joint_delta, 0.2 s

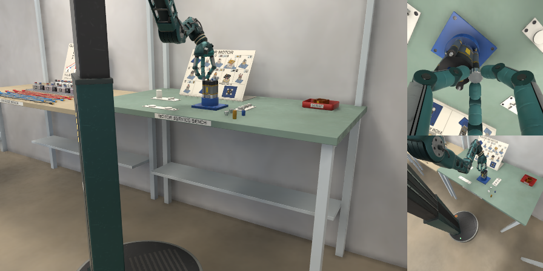R joints -52 35 69 -42 -107 -93, 427 335 1002, 0 0 -100, -68 73 0, 19, tips 0 -18 151, 16 9 151, -15 9 151. Torso joints 826. Base. Camera -227 -1204 1166, 38 89 -26, 92 -39 0

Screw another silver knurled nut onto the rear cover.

R505434624547638242499t500500500i499499499m500499500 B500500500
